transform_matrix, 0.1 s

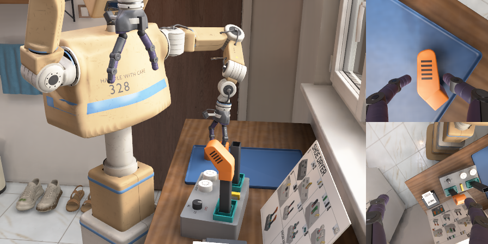R 342 -224 1364, 0 0 -100, 0 100 0, 126, tips 0 -74 146, 0 74 147. L 184 364 907, -8 -16 -98, -91 42 0, 54, tips 0 36 146, 0 -35 147. Base. Camera 1060 -906 1626, -59 71 -38, 77 64 -1
right matrix: -1.000 0.000 -0.001 0.342 0.000 1.000 0.000 -0.224 0.001 0.000 -1.000 1.364; gripper: 0.126; thumb: 0.000 -0.074 0.146; index: 0.000 0.074 0.147
left matrix: -0.411 -0.908 -0.076 0.184 -0.894 0.418 -0.160 0.364 0.177 0.002 -0.984 0.907; gripper: 0.054; thumb: 0.000 0.036 0.146; index: 0.000 -0.035 0.147
base: 0.000 0.000 0.000

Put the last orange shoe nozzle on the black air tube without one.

left matrix: -0.402 -0.913 -0.074 0.183 -0.898 0.409 -0.161 0.362 0.177 0.001 -0.984 0.885
